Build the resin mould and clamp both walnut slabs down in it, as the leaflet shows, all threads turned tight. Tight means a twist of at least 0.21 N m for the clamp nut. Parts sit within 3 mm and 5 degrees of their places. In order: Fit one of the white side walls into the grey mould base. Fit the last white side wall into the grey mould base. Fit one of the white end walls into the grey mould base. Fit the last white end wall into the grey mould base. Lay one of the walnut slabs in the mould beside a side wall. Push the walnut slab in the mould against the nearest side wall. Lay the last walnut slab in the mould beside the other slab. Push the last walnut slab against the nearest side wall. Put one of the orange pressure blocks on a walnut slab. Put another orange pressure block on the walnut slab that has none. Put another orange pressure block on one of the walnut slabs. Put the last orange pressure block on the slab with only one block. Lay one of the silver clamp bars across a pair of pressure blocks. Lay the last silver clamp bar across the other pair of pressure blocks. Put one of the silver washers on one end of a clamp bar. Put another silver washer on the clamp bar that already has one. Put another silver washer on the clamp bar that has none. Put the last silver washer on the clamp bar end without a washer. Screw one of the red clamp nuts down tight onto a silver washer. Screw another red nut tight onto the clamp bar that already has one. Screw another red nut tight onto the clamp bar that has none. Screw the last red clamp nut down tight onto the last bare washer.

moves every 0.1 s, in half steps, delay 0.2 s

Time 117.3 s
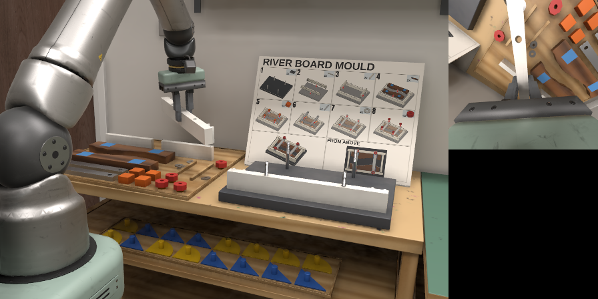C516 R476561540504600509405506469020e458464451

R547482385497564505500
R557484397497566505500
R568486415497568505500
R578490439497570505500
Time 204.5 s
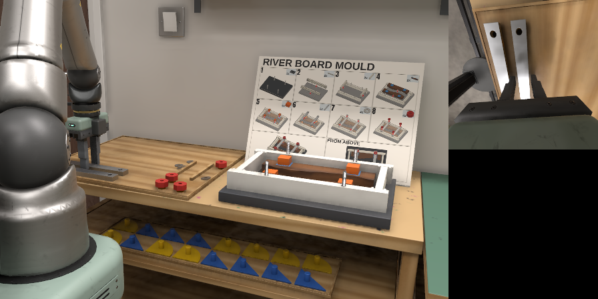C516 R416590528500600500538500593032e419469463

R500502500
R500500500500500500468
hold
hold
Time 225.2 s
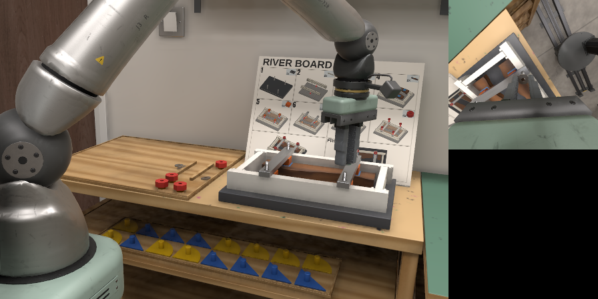C516 R560566465500600499421500438022e489469423

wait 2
R500504500498500504500
R500508500496500504500
R502512501
R500512500
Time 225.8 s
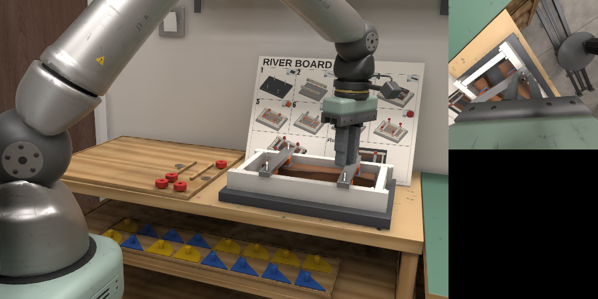C516 R560566465499600498421498438022e491470423

R498512499
R500510500
R500510500
R500512500
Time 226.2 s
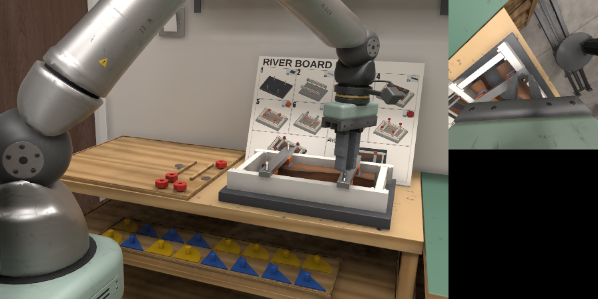C516 R560569465498600497421497438022e491471424

R500512500
R500510500
R500510500
R500510500
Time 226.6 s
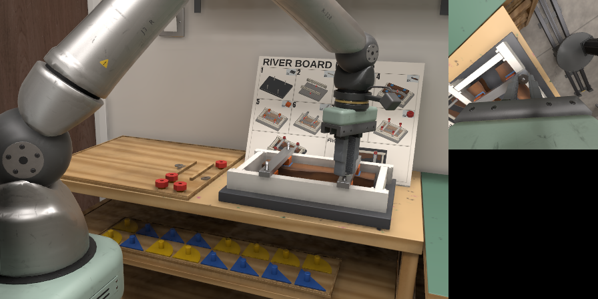C516 R560571465498600497421497438022e492472424

R500510500
R500506500
hold
hold
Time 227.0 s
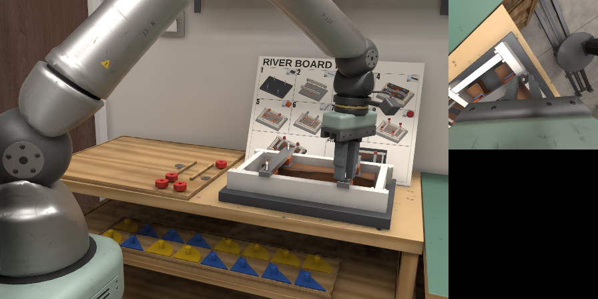C516 R560574465498600497421497438022e493472424

R500500500500500500512
hold
hold
hold
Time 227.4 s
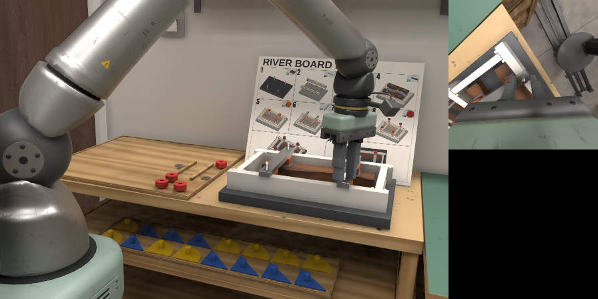C516 R560574465498600497421497438034e493472424

R496496503
R489482508
R473472522
R445478546
R421488567
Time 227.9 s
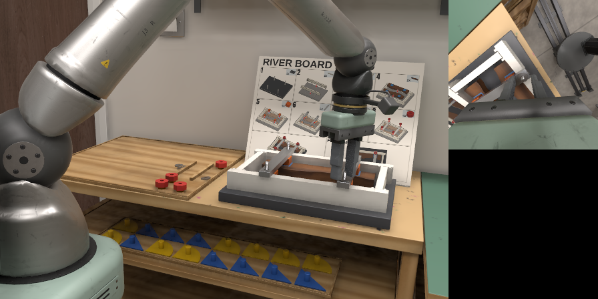C516 R558571466498600498421497438034e490470425

R407494578
R401500580
R400504582502500501500
R402504583503500499500
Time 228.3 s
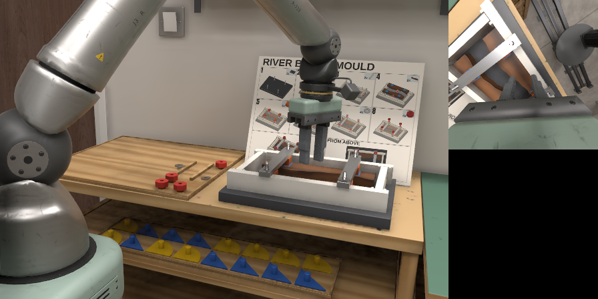C516 R540569482499600497421497438034e481466431

R401506580
R403508581
R403510581
R400512582
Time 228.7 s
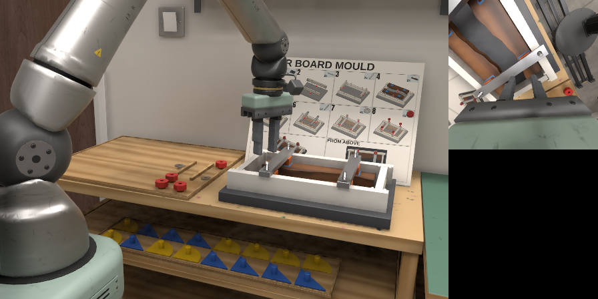C516 R518570500499600498421499438034e473464439

R400516582503500499500
R402520583
R403520581
R404522579
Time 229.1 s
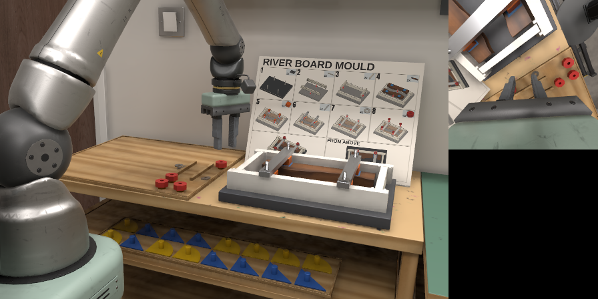C516 R498572516500600499421499438034e468466446

R412526572
R426532561
R457534536
R484530514
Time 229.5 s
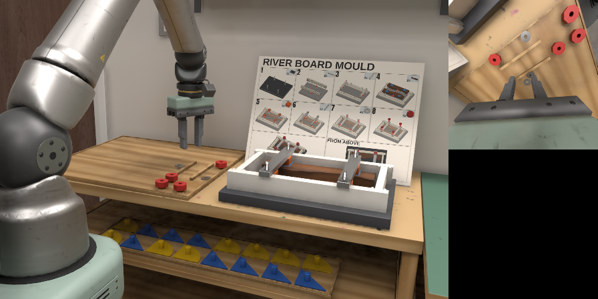C516 R475579535500600499421499438034e461473461

R496518503
hold
hold
hold
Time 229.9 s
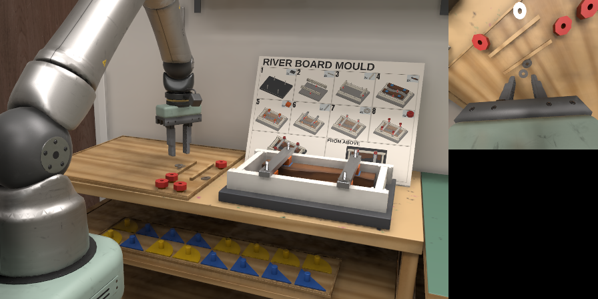C516 R471584539500600499421499438034e461475464

hold
R500512500
R500524500
R500530500
R500530500
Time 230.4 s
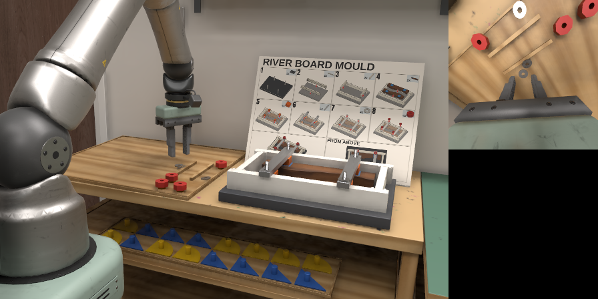C516 R471586539500600500421499438034e462476465

R500524500
R500512500
R500504500
hold
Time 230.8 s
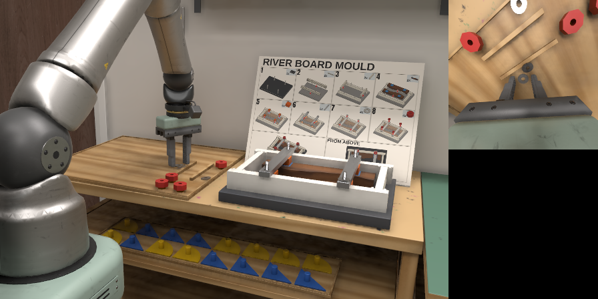C516 R471591539500600499421499438034e462478467

R500502500501500498494
hold
R500502500500500500494
hold
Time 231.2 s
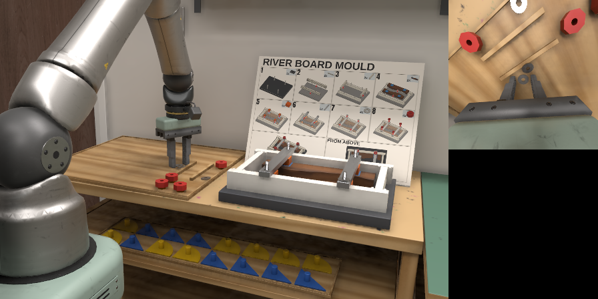C516 R471591539500600500421500438027e462478467

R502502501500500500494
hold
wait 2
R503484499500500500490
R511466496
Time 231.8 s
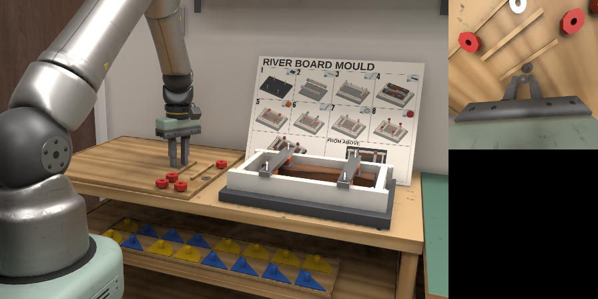C516 R471591539500600500421500438023e462478467

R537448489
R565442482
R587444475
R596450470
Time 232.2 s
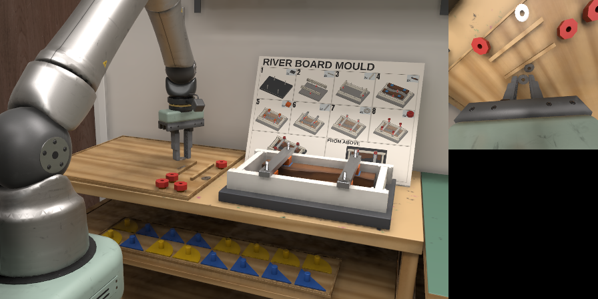C516 R477583537500600500421500438024e464474461

R603454469
R606456468
R606460468
R607464467
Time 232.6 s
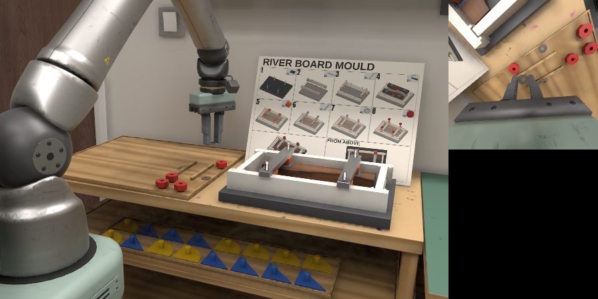C516 R499572530500600500421500438023e472472454

R608468468
R610472468
R610478468
R611484467
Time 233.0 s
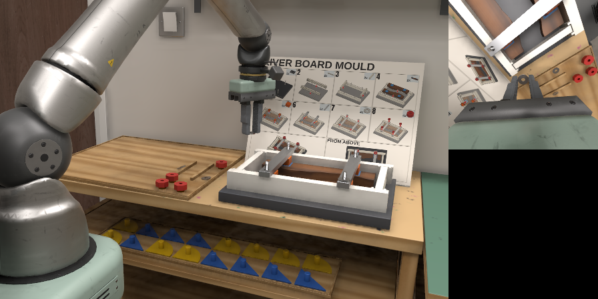C516 R523564523500600500421500438023e480475450

R614488466
R614494466
R613498468
R610502468
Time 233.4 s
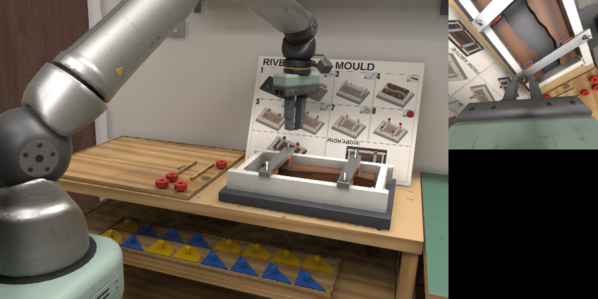C516 R548560515500600500421500438023e492484449

R601510468
R588516473
R553522484
R522524493
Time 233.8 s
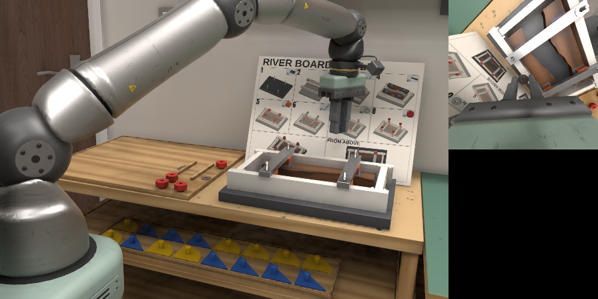C516 R572561508499600500421500438023e504501450

R505516498
R502510501
hold
hold
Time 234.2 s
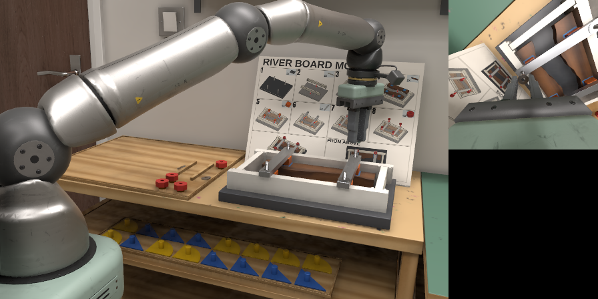C516 R577565507500600500421500438023e506504451

hold
R500502500
R502506501
R502510501
R500512500
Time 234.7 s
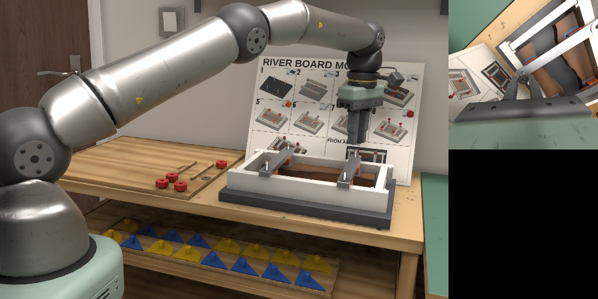C516 R577566507500600500421500438023e506505451

R500510500
R500510500
R500512500
R500510500
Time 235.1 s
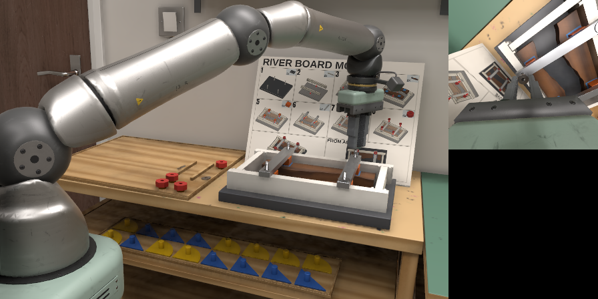C516 R577569507500600500421500438023e506505451

R500510500
R500512500
R500512500
R500510500
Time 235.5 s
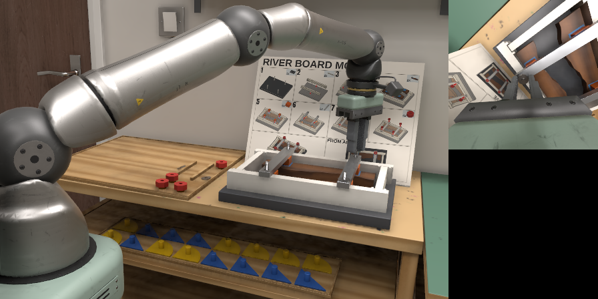C516 R577571507500600500421500438023e506505451

R500510500
R500510500
R500506500
hold
